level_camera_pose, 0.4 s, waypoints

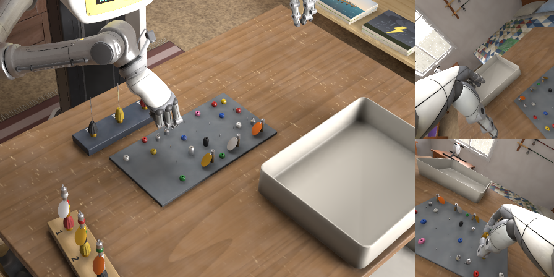R -46 1107 1205, 15 98 9, 67 -3 -75, 2, tips 18 38 122, 19 64 124, 7 48 73, -10 44 64. L 215 880 1365, 0 100 0, -56 0 83, 104, tips 9 10 133, 25 -112 135, 6 -113 135, -11 -113 131. Camera 1203, 3 69 72, 100 -5 0
R489777551515598509567497425002t500500500i500500500m500500500r500500500 L554720591500600500444500583104t500500500i500500500m500500500r500500500

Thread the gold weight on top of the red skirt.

R479764571516598511566497425000t501504499i501495498m500500499r500500499
